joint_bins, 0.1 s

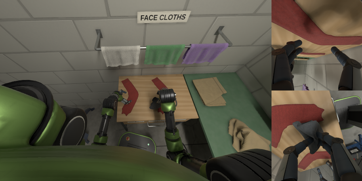R joints -24 -5 127 -17 -87 -154, 437 -92 940, -1 3 -100, -99 11 2, 4, tips 0 -16 144, 12 5 147, -12 5 147. L joints 6 -26 123 4 -39 -134, 443 180 870, 44 -48 -76, 78 63 6, 79, tips 0 49 146, 12 -47 147, -12 -47 147. Torso joints 648. Base. Head 14 60. Camera 96 17 1637, 49 12 -87, 24 -97 0

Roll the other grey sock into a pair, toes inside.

140 135 123 135 116 123 0 128 128 128 128 128 128 128 128 128 128 128 128 128 128 128 160 128 128 128 128 128 128 128 128 128 128 128 128 128 128 128
